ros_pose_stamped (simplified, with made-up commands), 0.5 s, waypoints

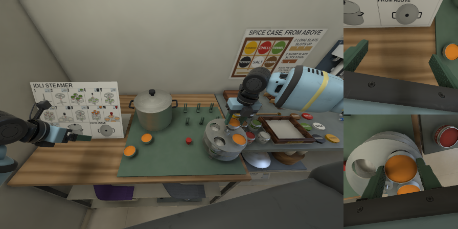R 468 -371 157, 0 0 -100, -20 -98 0, 55. L 530 304 163, 46 -22 -86, -43 -90 0, 110. Base. Head -12 45. Camera 164 -17 573, 69 -15 -71, -21 -98 0
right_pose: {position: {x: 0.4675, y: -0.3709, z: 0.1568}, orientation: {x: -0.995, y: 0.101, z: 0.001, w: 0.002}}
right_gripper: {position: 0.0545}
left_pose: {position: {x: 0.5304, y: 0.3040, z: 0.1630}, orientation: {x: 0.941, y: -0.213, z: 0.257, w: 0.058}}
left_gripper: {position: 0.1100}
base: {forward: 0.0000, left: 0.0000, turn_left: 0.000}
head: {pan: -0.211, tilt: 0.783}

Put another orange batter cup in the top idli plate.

right_pose: {position: {x: 0.4677, y: -0.3705, z: 0.1389}, orientation: {x: -0.995, y: 0.101, z: 0.001, w: 0.002}}
right_gripper: {position: 0.0446}
left_pose: {position: {x: 0.5304, y: 0.3039, z: 0.1627}, orientation: {x: 0.941, y: -0.213, z: 0.256, w: 0.059}}
base: {forward: -0.0002, left: 0.0001, turn_left: 0.000}
